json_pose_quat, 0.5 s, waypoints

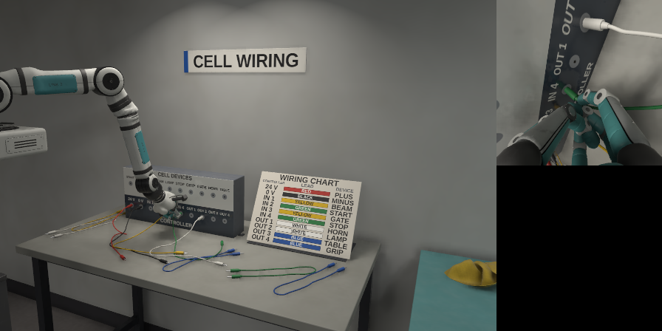R 668 -225 76, 70 -1 -71, -57 60 -57, 16, tips 0 29 98, 7 -1 142, -7 -11 122, -3 6 142, -26 -8 109. Base. Camera -720 -1227 643, 89 42 -20, 43 -90 1
{"arm": {"position": [0.668, -0.225, 0.076], "rotation": [0.337, -0.413, 0.828, -0.174], "gripper": 0.016, "thumb": [0.000, 0.029, 0.098], "index": [0.007, -0.001, 0.142], "middle": [-0.007, -0.011, 0.122], "ring": [-0.003, 0.006, 0.142], "little": [-0.026, -0.008, 0.109]}, "base": [0.000, 0.000, 0.000]}

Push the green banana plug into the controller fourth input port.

{"arm": {"position": [0.662, -0.226, 0.073], "rotation": [0.340, -0.413, 0.826, -0.177], "thumb": [0.000, 0.028, 0.100], "index": [-0.004, 0.001, 0.135], "middle": [-0.009, -0.013, 0.118], "ring": [0.003, -0.004, 0.134], "little": [-0.026, -0.008, 0.108]}}
